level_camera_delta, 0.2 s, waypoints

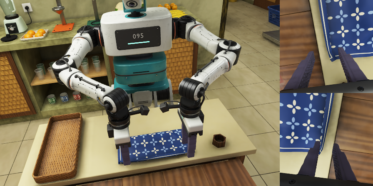R -101 647 553, 0 100 0, 13 0 -99, 29. L 127 646 584, 0 100 0, -13 0 99, 56. Base. Camera 694, -4 55 83, 100 8 0

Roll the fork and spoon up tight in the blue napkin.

R487479538500500500526 L502479540500500500499 B500500500
